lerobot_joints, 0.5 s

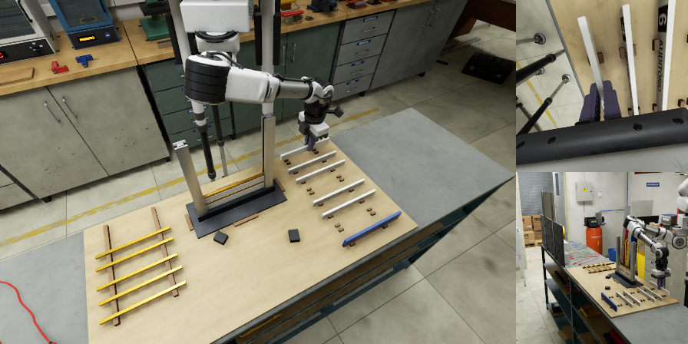R joints -1 112 -101 134 99 -67 11, 385 314 59, 0 0 -100, 87 50 0, 7. Torso joints 670. Base. Camera 1069 180 695, -66 -5 -75, -6 100 -2
{"j1.pos": -0.7, "j2.pos": 111.9, "j3.pos": -101.3, "j4.pos": 134.0, "j5.pos": 98.9, "j6.pos": -67.0, "j7.pos": 10.8, "grip.pos": 6, "t1.pos": 669.7, "forward.pos": 0.0, "left.pos": 0.0, "turn_left.pos": 0.0}

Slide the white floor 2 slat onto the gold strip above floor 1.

{"j1.pos": 14.2, "j2.pos": 116.0, "j3.pos": -80.3, "j4.pos": 133.8, "j5.pos": 115.7, "j6.pos": -78.3, "j7.pos": -0.7, "grip.pos": 0, "t1.pos": 669.7, "forward.pos": 0.0, "left.pos": 0.0, "turn_left.pos": 0.0}
